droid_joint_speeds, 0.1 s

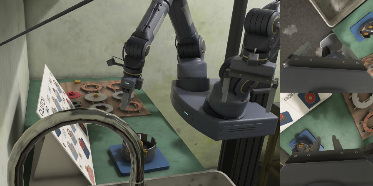R joints -48 51 -12 92 -19 49 81, 436 67 137, 14 -7 -99, -47 -88 -1, 40. L joints 9 -27 -24 119 -28 77 18, 178 421 280, 0 0 -100, 71 -70 0, 110. Torso joints 533. Base. Camera 708 1115 611, -28 -89 -37, -96 28 6

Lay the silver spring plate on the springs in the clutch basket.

[0.48, -0.36, 0.00, 0.41, -0.11, -0.23, -0.62, 0.63, 0.00, 0.01, -0.01, 0.00, 0.00, 0.00, -0.01, 0.00, 0.000, 0.000, 0.000, 0.00]
